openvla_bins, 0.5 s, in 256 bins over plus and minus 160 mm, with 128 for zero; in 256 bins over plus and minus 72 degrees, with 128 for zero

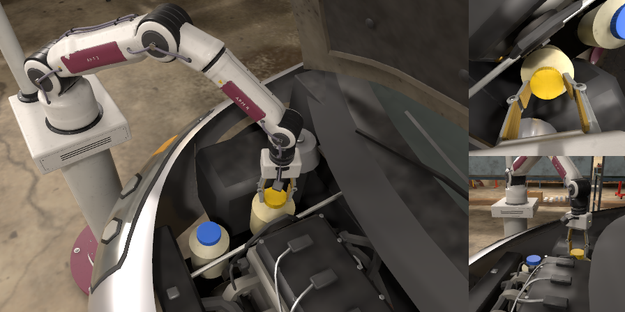R 119 115 1068, 0 64 76, -100 3 -3, 67. Camera 1229, 3 -67 -75

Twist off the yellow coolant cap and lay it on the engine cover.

128 128 128 126 75 65 112
